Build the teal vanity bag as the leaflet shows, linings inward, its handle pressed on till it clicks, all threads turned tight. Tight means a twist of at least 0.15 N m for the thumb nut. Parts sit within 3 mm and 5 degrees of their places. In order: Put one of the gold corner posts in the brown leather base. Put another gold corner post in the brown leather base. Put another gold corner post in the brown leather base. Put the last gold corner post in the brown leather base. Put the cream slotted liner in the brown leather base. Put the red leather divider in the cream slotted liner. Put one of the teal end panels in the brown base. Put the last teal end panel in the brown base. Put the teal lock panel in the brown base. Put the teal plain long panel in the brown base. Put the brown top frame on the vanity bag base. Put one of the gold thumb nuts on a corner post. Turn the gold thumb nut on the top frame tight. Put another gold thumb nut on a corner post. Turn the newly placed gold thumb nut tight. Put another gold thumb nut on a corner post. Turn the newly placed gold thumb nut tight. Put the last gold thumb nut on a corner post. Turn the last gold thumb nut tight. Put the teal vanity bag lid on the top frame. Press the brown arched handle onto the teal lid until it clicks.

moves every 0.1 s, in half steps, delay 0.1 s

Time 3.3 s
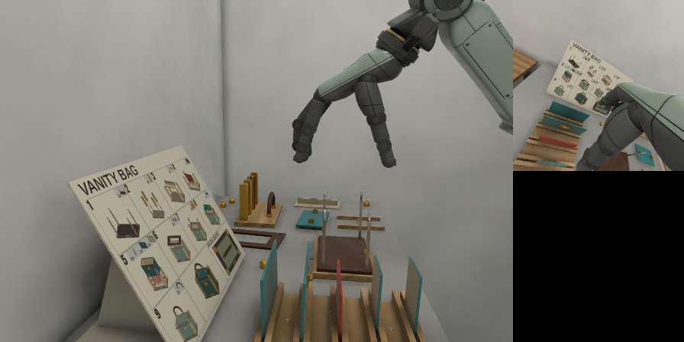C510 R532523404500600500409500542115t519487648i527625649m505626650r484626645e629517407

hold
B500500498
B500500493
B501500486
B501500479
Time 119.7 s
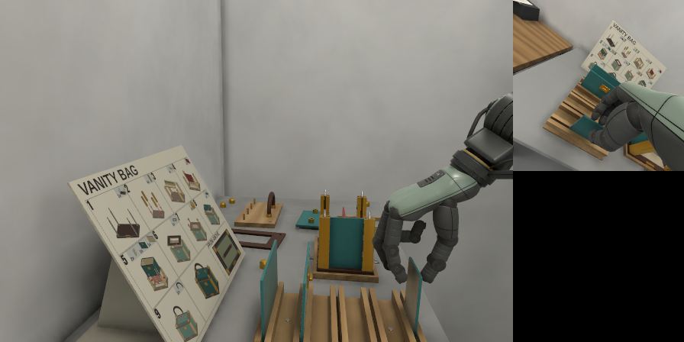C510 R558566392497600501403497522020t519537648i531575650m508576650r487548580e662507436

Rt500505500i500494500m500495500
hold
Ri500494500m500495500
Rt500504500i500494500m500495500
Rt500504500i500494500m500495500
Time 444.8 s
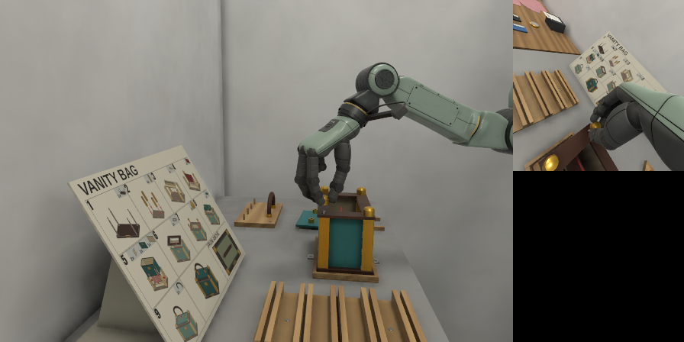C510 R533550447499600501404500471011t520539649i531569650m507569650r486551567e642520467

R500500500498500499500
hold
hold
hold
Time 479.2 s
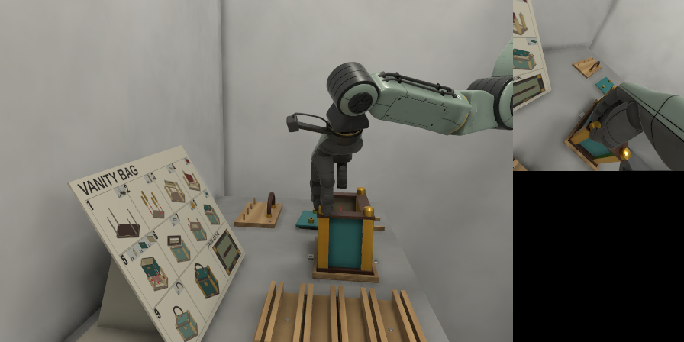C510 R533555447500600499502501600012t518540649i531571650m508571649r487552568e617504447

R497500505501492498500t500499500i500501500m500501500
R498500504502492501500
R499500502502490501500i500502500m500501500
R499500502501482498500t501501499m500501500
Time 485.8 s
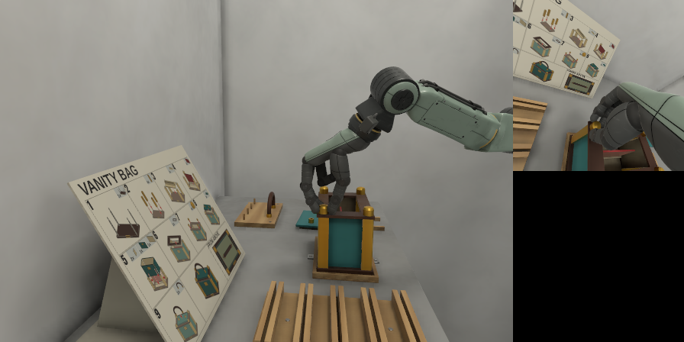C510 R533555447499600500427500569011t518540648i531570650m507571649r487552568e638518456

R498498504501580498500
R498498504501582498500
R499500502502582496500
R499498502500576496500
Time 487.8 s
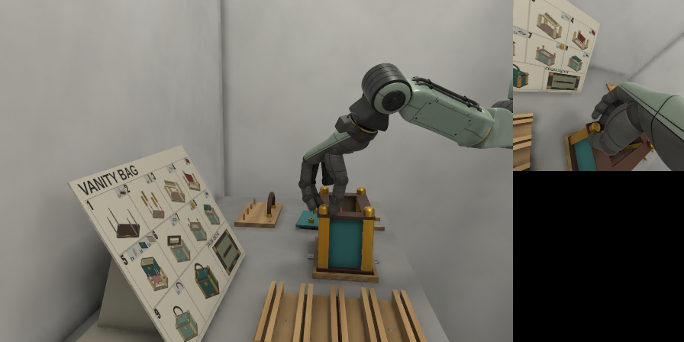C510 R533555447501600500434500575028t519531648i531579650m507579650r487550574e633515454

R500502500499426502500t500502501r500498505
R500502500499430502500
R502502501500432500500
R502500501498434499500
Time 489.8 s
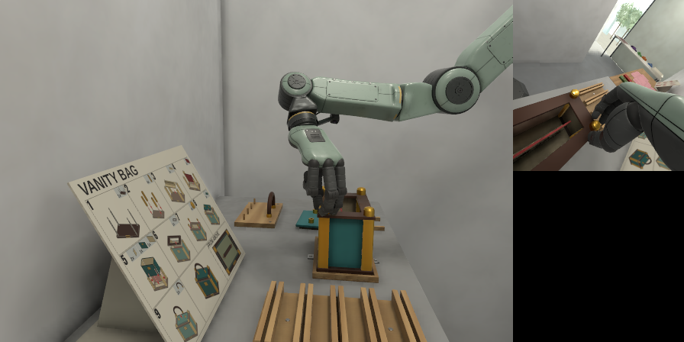C510 R533555447500600500536500407026t520534649i531579650m508579650r487548579e603495472

hold
R502500501t500499500
hold
Rt500502500i500497500m500497500
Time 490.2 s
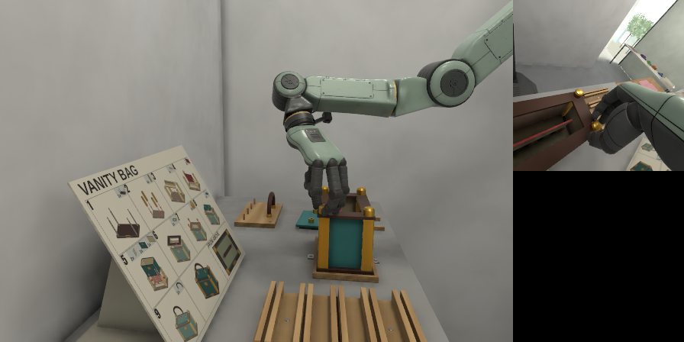C510 R533555447500600500540500408027t519532649i531579650m508579650r487548579e602494471

Rt500505500i500495500m500495500
Rt500505500i500495500
Rt500504500i500495500m500495500
Rt500504500i500495500m500495500
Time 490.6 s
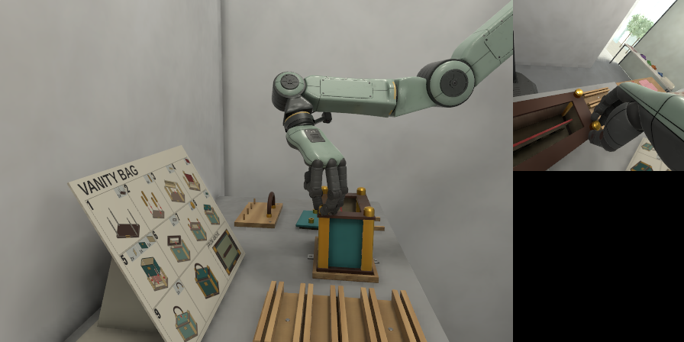C510 R533555447500600500539500408018t520537649i531574650m508575650r487548579e602494471

Rt500504500i500494500m500495500
Rt500502499i499498499m500499499
Rt501508497i498496498m499497498r500500498
Rt501515495i498494497m499495497r500500496
Rt502516495i499492497m499494497
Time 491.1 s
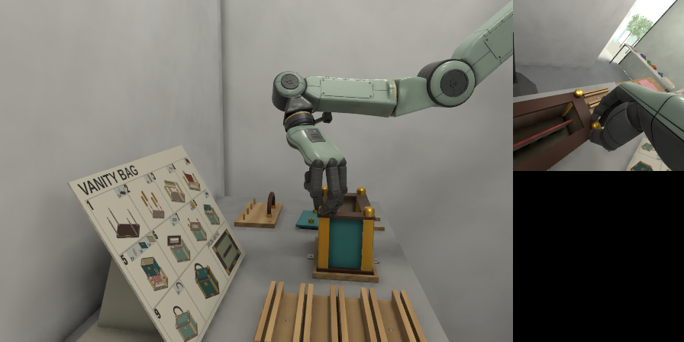C510 R533555447500600500539500408014t520539648i531572650m508572649r487548578e602494471

R500498500500514500500m500494497r500500496
R500498500500544500500t501514496r500500497
R500498500500566500500t501512497i498493498m500495498r500500497
R500498500499576502500r500501497
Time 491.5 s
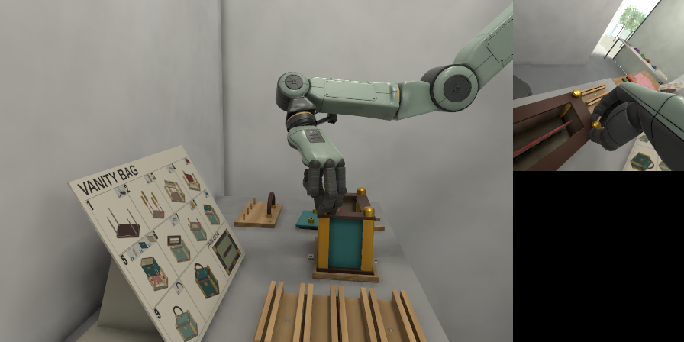C510 R533555447500600501525500403012t520540648i531571650m508571649r487548574e606498472

R500498500499580502500t502514496i498492498m500494498r500501497
R498500499499580502500r500501497
R498500499500578500500i498491497r500501497
R498500499500576500500
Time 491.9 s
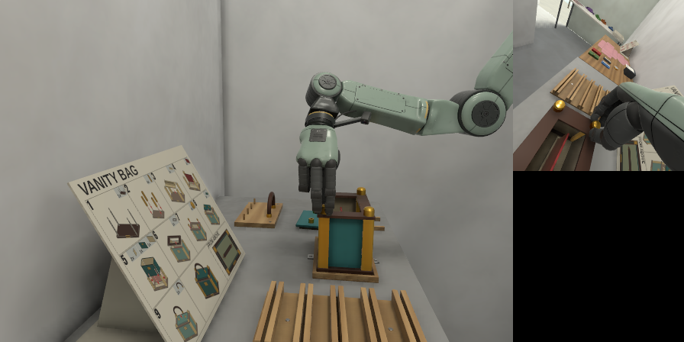C510 R533555447500600500458500409012t519540648i531571650m508571649r487550570e627513472

R498500499499574502500
R498498499499570502500r500502499
R500498500500568500500
R498500499500566500500
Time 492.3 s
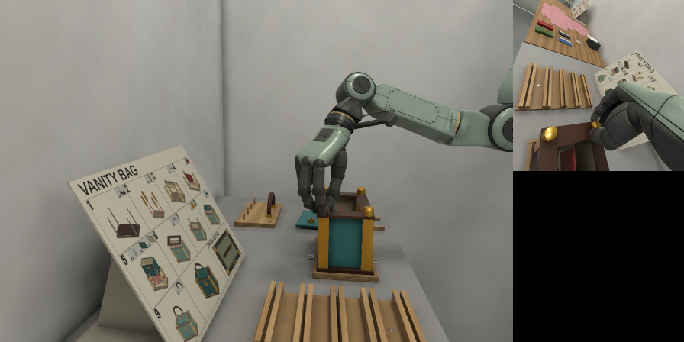C510 R533555447500600500416500445012t519540648i531571650m508571649r487551568e640519469

R498500499502564501500
R498498499502564501500
R498498499500564500500
R497500501500564500500
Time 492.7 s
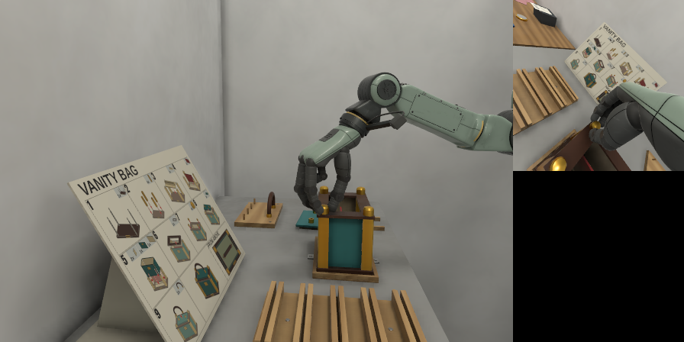C510 R533555447500600500400500492012t519539648i531571650m508571649r487552567e645521465

R497500501502564501500
R500498500502564501500
R500498500500566500500
R497500501501570498500
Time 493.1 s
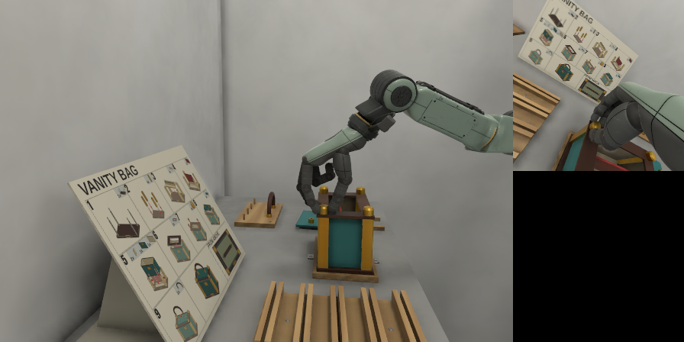C510 R533555447499600499408500540012t519539648i531571650m508571649r487552567e643520460

R497500501501572498500
R497498501501576498500
R499498502502580496500
R499500502502582496500
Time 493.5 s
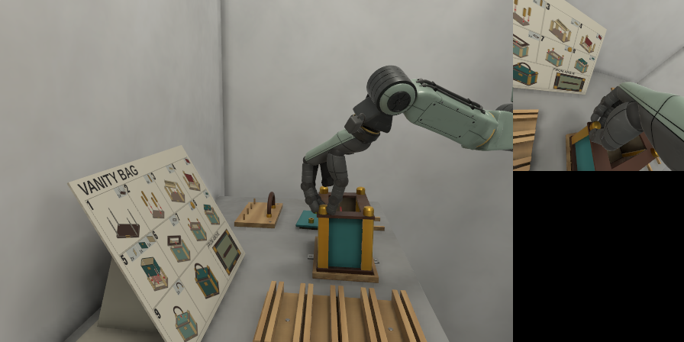C510 R533555447499600499438500579012t519539648i531571650m508571649r487552567e635516455

R498500504501582498500
R499498502501576498500
R501498503502548496500
R501498503500518496500
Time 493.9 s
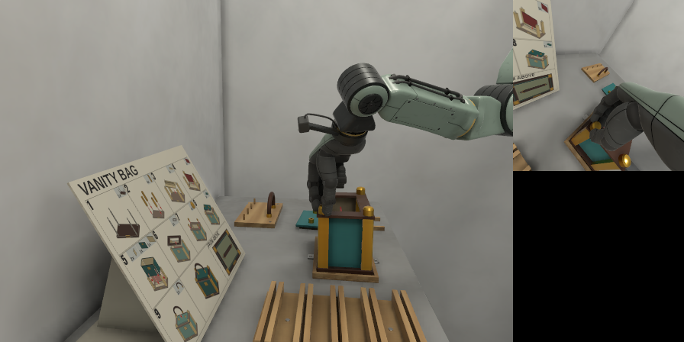C510 R533555447499600500499500600012t518539648i530570650m508571649r487552567e618505447

hold
hold
R501498503501498498500t503513496i499495498m500496498
R498498504501496498500t501505499i500498499m500498499
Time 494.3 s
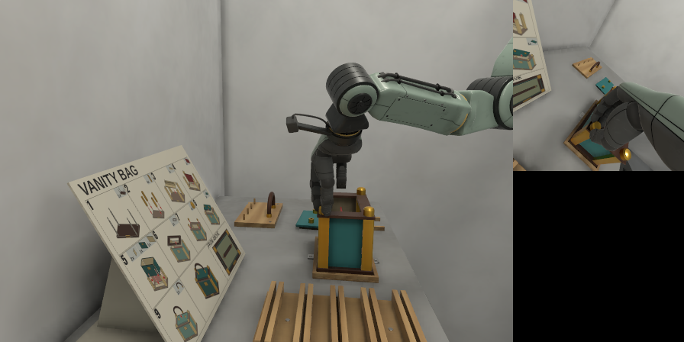C510 R533555447499600500502500600012t518539648i530570650m508571649r487552567e617504447

R498498504501494498500t500499500i500501500m500501500
R501498503499492497500
R502500501498488499500i500501500m500501500
R502502501500482500500t501500500i500502500m500501500
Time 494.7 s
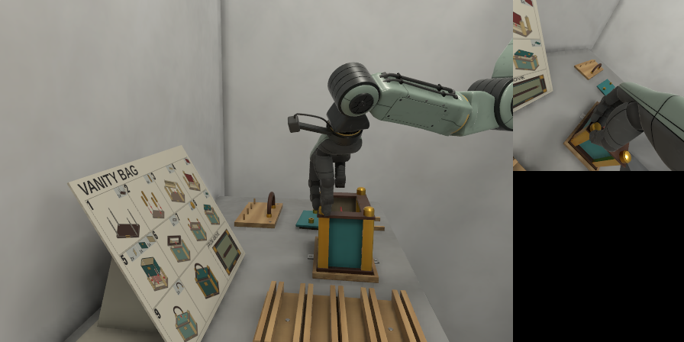C510 R533555447499600500498500600016t517536649i531571650m508573649r487552567e618505447

R502502501501458498500t500499500i500503500m500503500
R502502501501434498500t501496499i500507500m500506500r500499503
R504502502500422500500t501495499r500499506
R504500502500420500500t501497500r500499506
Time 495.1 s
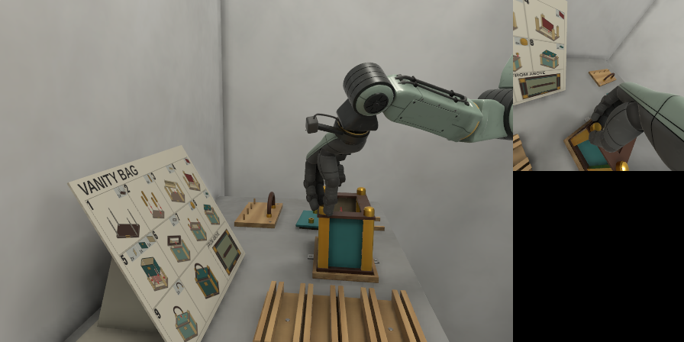C510 R533555447500600500460500592023t518534648i531576650m508577649r487551569e630513452

R502500501500420500500t501500500r500499506
R500502500500424500500r500498505
R500502500500426500500t501501500r500498505
R500502500498428499500
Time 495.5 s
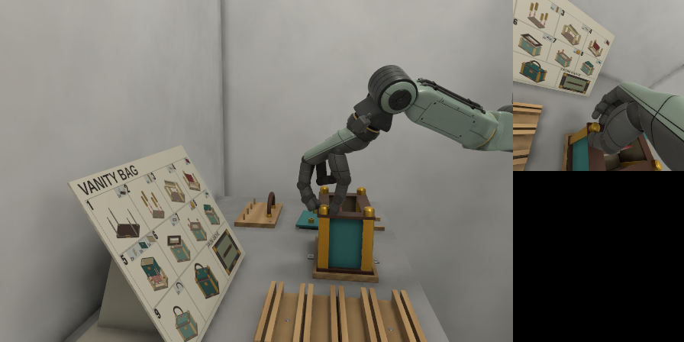C510 R533555447500600501416500554027t519533648i531579650m508579649r487549577e641519459

R502502501498432499500r500499502
R501502503497434501500
R501502503497436501500
R500500500500436500500
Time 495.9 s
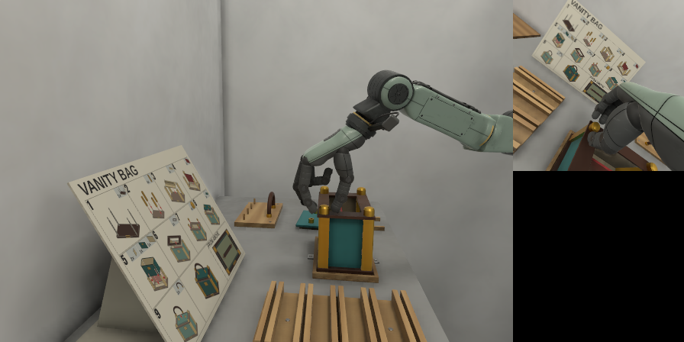C510 R533555447500600500400500504027t520533648i531579650m508579649r487548579e645521465

R500500500500436500500
R500500500498436499500
R499500502498434499500
R499500502498432499500
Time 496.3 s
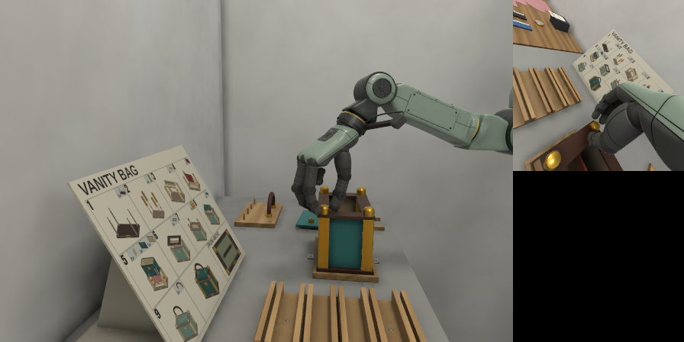C510 R533555447500600501408500462027t520533648i531579650m508579649r487548579e642520468

R500500500498430499500
R500502500499428497500
R500500500499424497500
R500500500499422497500
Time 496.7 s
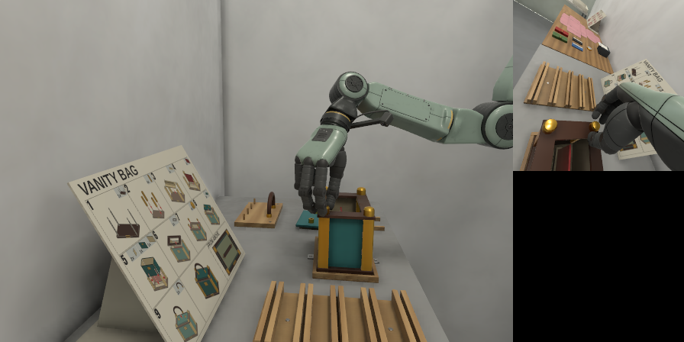C510 R533555447500600501446500416027t520533648i531579650m508579649r487548579e627514472

R500500500499420497500
R499498502499418497500
R499498502499420497500
R500498500501424498500
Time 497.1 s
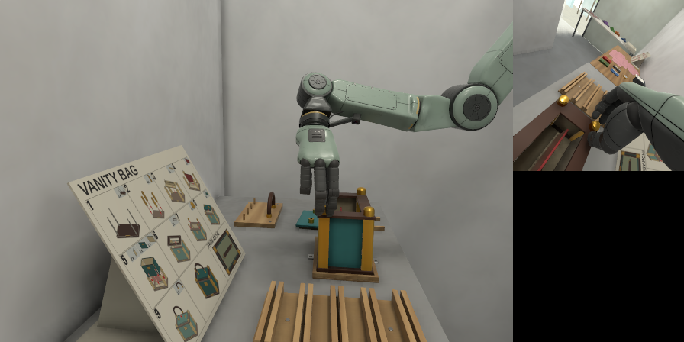C510 R533555447500600500498500400027t520533648i531579650m508579649r487548579e614505473

R503498499500440500500
R503498499500470500500
hold
hold
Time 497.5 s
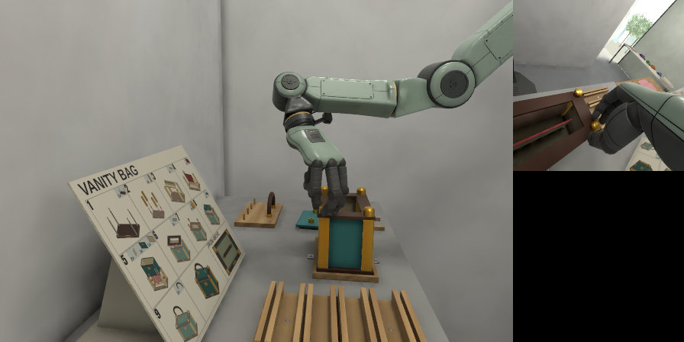C510 R533555447499600500540500408027t520533648i531579650m508579649r487548579e602494471

hold
Rt500502500i500498500m500498500
Rt500504500i500496500m500496500
hold
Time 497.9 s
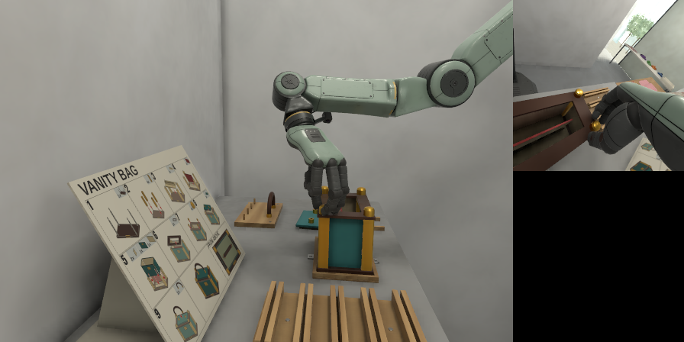C510 R533555447500600500539500408025t520534648i531578650m508578649r487548579e602494471

Rt499503500i500496500m500496500
Rt499503500i500496500m500496500
Ri500496500m500496500
Rt500503500i500501500m500501500
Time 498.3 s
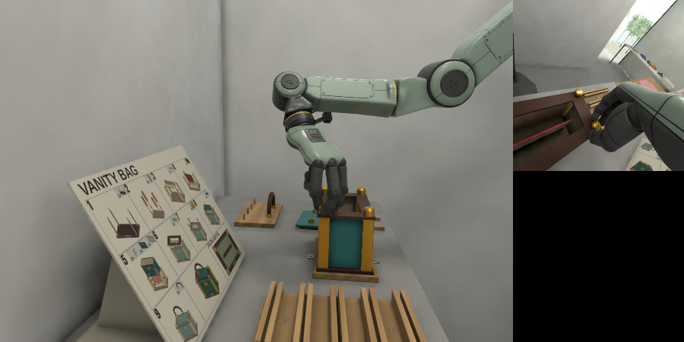C510 R533555447500600500539500408017t519538648i531573650m508573650r487548579e602494471

Rt500501500i500499500m500499500
Rt501507498i499496498m500496498r500501498
Rt501513496i499492498m499493497r500500496
R500500500500514500500t502514496i499492498m499492497
R500500500500544500500t501514496i499492498r500500496
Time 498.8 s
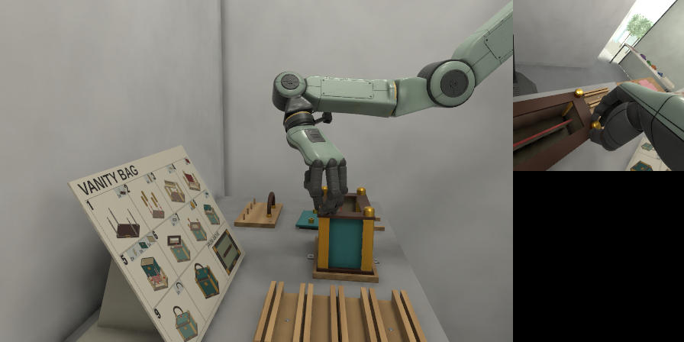C510 R533555447500600500538500407013t520540648i531572650m508572649r487549577e602494471

R500500500500566500500i498492497r500500497
R500500500500576500500r500500497
R500500500500580500500t502514496r500501497
R500500500499582502500
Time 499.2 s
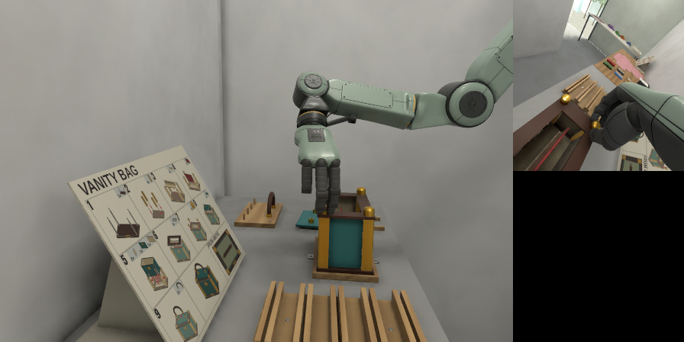C510 R533555447501600501480501402012t519540648i531572650m508571649r487549572e619508473

R498500499499578502500r500501497
R498500499499576502500
R498500499499574502500m500495498r500501497
R498500499500570500500
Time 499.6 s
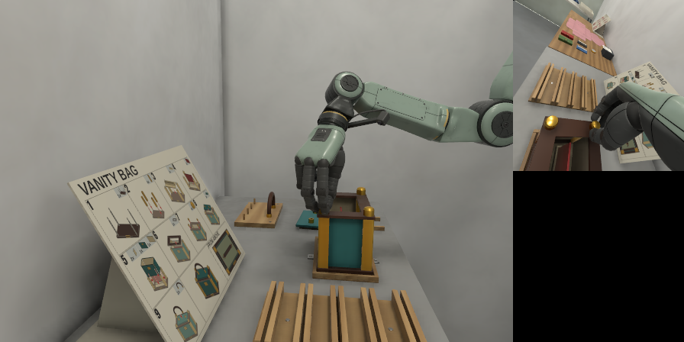C510 R533555447500600500434500425012t519540648i531572649m507570649r487550569e631516471

R498500499500566500500
R498500499502566501500i499492498r499501499
R498500499502566501500
R498500499499564502500
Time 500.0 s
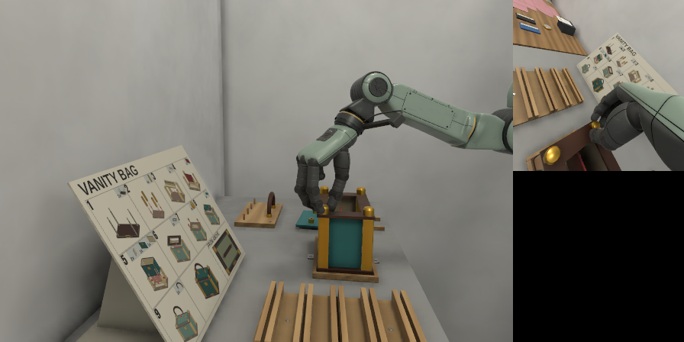C510 R533555447501600500405501468012t519540648i531572650m508570649r486551567e642520468

R498500499500562500500
R498500499502564501500
R496502498502564501500
R498502499501564498500
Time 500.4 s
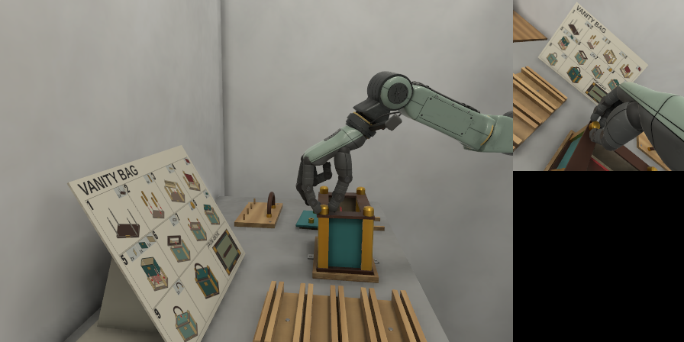C510 R533555447499600500403500523012t518540648i531571650m508570649r486551567e645521463

R498500499501566498500
R497502501501570498500
R497502501501572498500
R497502501503576499500
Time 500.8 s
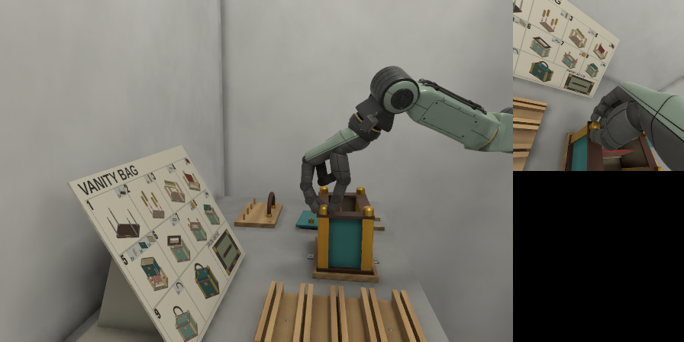C510 R533555447499600499427500569012t518540648i531571650m508570649r486551567e638518457

R497502501501580498500
R497502501502582496500
R499502502502582496500
R499500502502576496500
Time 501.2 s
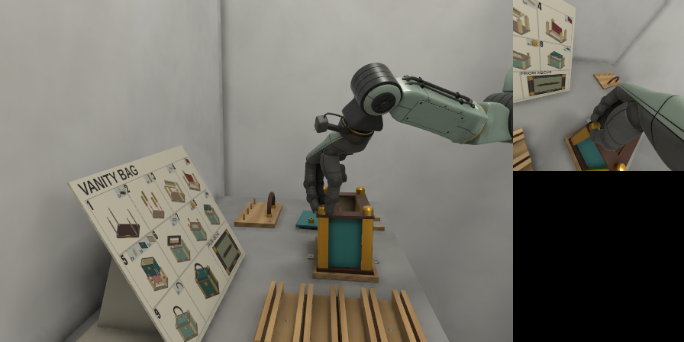C510 R533555447499600500473500596012t517540648i531571650m508570649r486551567e627512451

R499500502502550496500t505515495
hold
R503500504
hold
